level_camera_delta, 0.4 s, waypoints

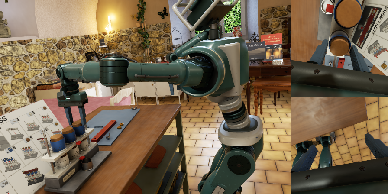R 144 359 1476, 0 100 0, 44 0 90, 110. L -319 300 915, 0 100 0, -95 0 32, 51. Base. Camera 1341, -3 25 97, 99 13 0

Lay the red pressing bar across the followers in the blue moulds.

L511466535 B500500500
